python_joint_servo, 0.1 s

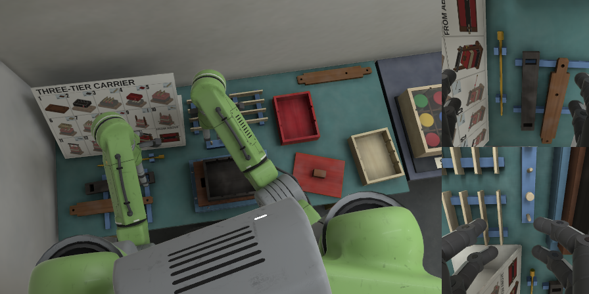R joints -25 -6 49 64 53 -138 -102, 465 -16 128, -1 0 -100, -100 0 1, 51, tips 18 -39 147, 18 28 147, -18 27 147, -18 -29 147. L joints 2 -34 60 86 60 -147 58, 392 210 145, 0 0 -100, -100 0 0, 126, tips 18 74 147, 18 -74 147, -18 -74 147, -18 74 147. Torso joints 802. Base. Camera 94 4 1235, 26 -3 -96, -15 -99 -1
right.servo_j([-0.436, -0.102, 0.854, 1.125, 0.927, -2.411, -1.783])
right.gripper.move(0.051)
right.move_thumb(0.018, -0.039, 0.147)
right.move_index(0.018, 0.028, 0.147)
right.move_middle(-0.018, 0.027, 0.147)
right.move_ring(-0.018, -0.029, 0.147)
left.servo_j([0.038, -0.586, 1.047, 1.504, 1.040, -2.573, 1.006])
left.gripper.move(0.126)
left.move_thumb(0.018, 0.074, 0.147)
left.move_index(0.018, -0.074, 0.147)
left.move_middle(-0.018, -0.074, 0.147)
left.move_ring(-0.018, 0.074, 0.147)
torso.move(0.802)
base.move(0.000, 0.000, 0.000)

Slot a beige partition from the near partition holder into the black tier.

right.servo_j([-0.420, 0.018, 0.744, 1.067, 0.853, -2.308, -1.871])
right.gripper.move(0.031)
right.move_thumb(0.018, -0.027, 0.147)
right.move_index(0.018, 0.020, 0.147)
right.move_middle(-0.018, 0.019, 0.147)
right.move_ring(-0.018, -0.017, 0.147)
left.servo_j([0.038, -0.587, 1.047, 1.504, 1.041, -2.573, 1.006])
